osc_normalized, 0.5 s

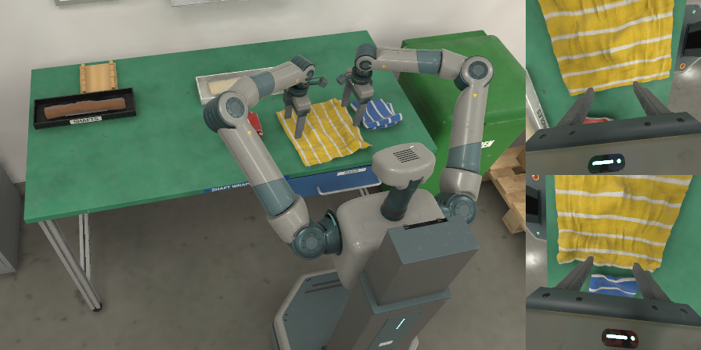R 562 -85 923, 1 0 -100, 100 9 1, 90. L 545 141 921, 0 0 -100, -100 -10 0, 90. Base. Camera -574 588 2195, 58 -18 -80, -24 -97 5

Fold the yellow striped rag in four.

[0.006, -0.013, -0.188, -0.002, 0.003, -0.011, -0.41, 0.003, -0.034, -0.189, 0.000, 0.000, 0.000, -0.41, 0.000, 0.000, 0.000]
